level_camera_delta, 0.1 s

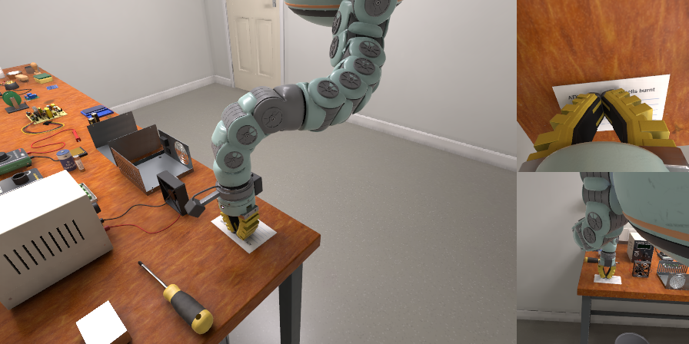R -62 437 436, 1 100 0, -71 1 71, 0. Camera 1252, -3 57 82, 100 6 0

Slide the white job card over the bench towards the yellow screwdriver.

R500488501500500500540
